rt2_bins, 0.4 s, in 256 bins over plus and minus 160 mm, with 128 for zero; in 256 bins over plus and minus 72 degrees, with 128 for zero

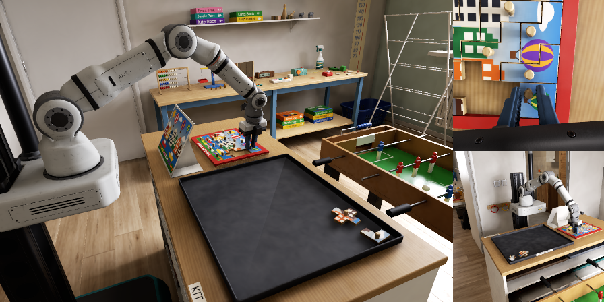R 708 154 34, -3 20 -98, 99 17 0, 19. Base. Camera 235 -861 536, 30 85 -42, 93 -36 -5

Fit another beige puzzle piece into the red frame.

0 128 127 136 128 128 128 210 128 128 128
